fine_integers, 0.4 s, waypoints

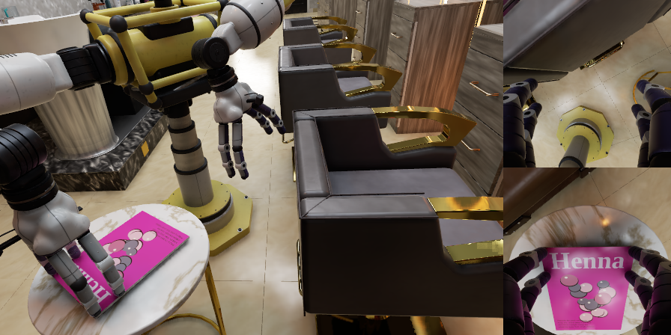R 617 -635 92, 0 0 -100, -98 -20 0, 169, tips 29 -96 235, 29 99 234, -29 99 234, -29 -98 234. L 579 -32 153, 19 24 -95, 21 -96 -20, 202, tips 29 117 234, 29 -117 234, -29 -117 235, -29 117 235. Camera 1274 -616 662, -66 52 -54, 67 74 -10
61671,-63475,9155,24290,-19858,26,16930,2948,-9566,23474,2948,9924,23424,-2948,9913,23434,-2948,-9752,23435,57853,-3161,15260,-28894,-2839,-3167,20170,2947,11694,23444,2948,-11693,23428,-2948,-11729,23466,-2948,11670,23481

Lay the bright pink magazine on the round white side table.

61693,-63448,8485,24397,-19789,16,15439,2948,-6190,23557,2948,4554,23510,-2948,4547,23516,-2948,-4450,23427,57842,-3183,15255,-28865,-2838,-3165,20158,2947,11716,23426,2948,-11730,23435,-2948,-11672,23385,-2948,11653,23407
